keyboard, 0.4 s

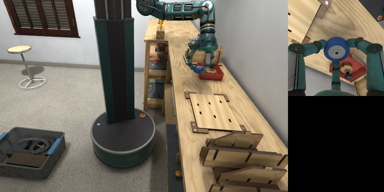R 270 329 718, 1 100 0, -4 0 100, 50, tips 0 -31 151, 30 17 152, -30 17 152. Base. Camera 1244, 1 56 83, 100 -3 0

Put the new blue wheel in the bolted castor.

> a2 r57 w49 k1 q4 l1 x15
